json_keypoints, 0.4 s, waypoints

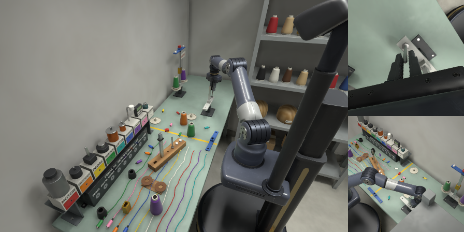R 387 -541 164, -1 0 -100, -89 46 1, 14. Base. Camera 125 785 830, 34 -75 -57, -92 -40 -2
{"arm": {"points": [388.5, -540.7, 283.8, 402.3, -548.8, 163.7, 372.2, -533.4, 163.9]}, "base": [0.0, 0.0, 0.000]}

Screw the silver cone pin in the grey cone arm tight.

{"arm": {"points": [388.3, -540.6, 283.0, 396.8, -538.2, 162.9, 377.8, -544.5, 163.2]}, "base": [-0.1, -0.7, 0.000]}
